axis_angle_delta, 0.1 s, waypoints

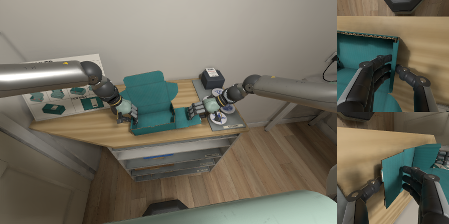R 550 -211 45, 9 69 -71, -5 72 69, 41, tips 0 -30 145, 23 29 146, 0 29 146, -23 29 146. L 561 112 59, 4 -27 -96, 2 96 -26, 3, tips 0 13 144, 23 -8 146, 0 -8 146, -23 -9 146. Base. Head -8 50. Camera 129 -12 609, 64 -9 -77, -14 -99 0

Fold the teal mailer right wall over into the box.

right position: 0.1 0.6 1.4; rotation: 0.82 -0.45 -0.35 0.1; gripper: 4.2; thumb: 0.0 0.0 0.0; index: 0.0 0.0 0.0; middle: 0.0 0.0 0.0; ring: 0.0 0.0 0.0
left position: 0.1 -0.8 -0.8; rotation: 1.00 0.03 0.02 10.4; gripper: 0.0; thumb: 0.0 -2.3 -1.3; index: 0.0 1.5 -0.7; middle: 0.0 1.3 -0.6; ring: 0.0 1.4 -0.6
base: 0.0 0.0 0.0
head: 0.1 0.0
